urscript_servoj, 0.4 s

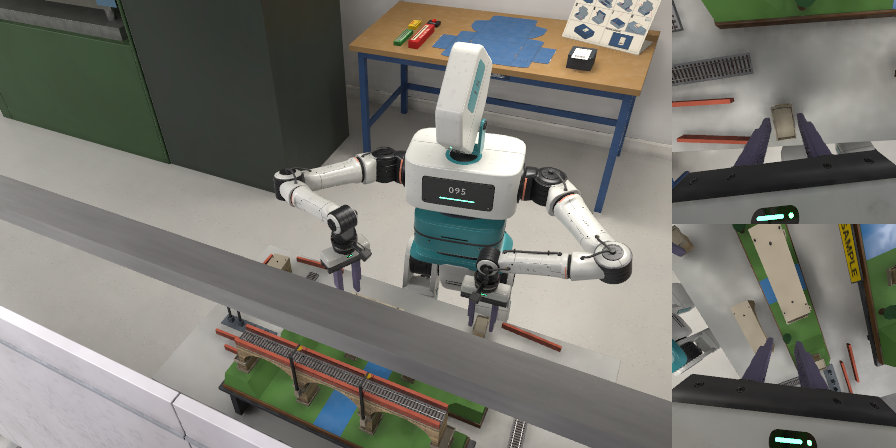R joints 98 51 -83 105 -81 102 6, 439 -239 223, 0 0 -100, 76 -65 0, 40. L joints 88 38 -105 129 78 -78 89, 310 120 46, 0 0 -100, -8 -100 0, 49. Torso joints 360. Base. Camera 1511 195 1444, -70 -30 -64, -33 94 -8
servoj([1.7176, 0.8908, -1.4433, 1.8398, -1.4154, 1.7791, 0.1058]) # right
rq_move(175) # right
servoj([1.5280, 0.6556, -1.8329, 2.2570, 1.3606, -1.3690, 1.5478]) # left
rq_move(158) # left
set_torso([0.360])
set_base([0.000, 0.000, 0.0000])

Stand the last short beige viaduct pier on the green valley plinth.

servoj([1.7170, 0.8922, -1.4434, 1.8407, -1.4158, 1.7783, 0.1054]) # right
rq_move(194) # left
set_base([0.000, 0.000, 0.0003])
